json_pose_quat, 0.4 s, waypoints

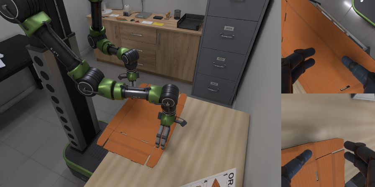R 620 -167 861, 4 -56 -83, 3 -83 56, 61, tips 0 -40 145, 12 38 146, -12 38 146. L 336 80 848, 30 -47 -83, -44 70 -56, 50, tips 0 34 145, 12 -33 147, -12 -33 147. Base. Camera 790 -667 1595, -37 67 -64, 89 45 -4
{"right": {"position": [0.620, -0.167, 0.861], "rotation": [0.293, 0.956, 0.022, 0.016], "gripper": 0.061, "thumb": [0.000, -0.040, 0.145], "index": [0.012, 0.038, 0.146], "middle": [-0.012, 0.038, 0.146]}, "left": {"position": [0.336, 0.080, 0.848], "rotation": [0.085, -0.264, 0.919, -0.280], "gripper": 0.050, "thumb": [0.000, 0.034, 0.145], "index": [0.012, -0.033, 0.147], "middle": [-0.012, -0.033, 0.147]}, "base": [0.000, 0.000, 0.000]}

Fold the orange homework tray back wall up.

{"right": {"position": [0.625, -0.139, 0.859], "rotation": [0.279, 0.949, -0.145, -0.038], "gripper": 0.066, "thumb": [0.000, -0.042, 0.145], "index": [0.012, 0.040, 0.146], "middle": [-0.012, 0.040, 0.146]}, "left": {"position": [0.337, 0.080, 0.848], "rotation": [0.083, -0.263, 0.919, -0.281]}}
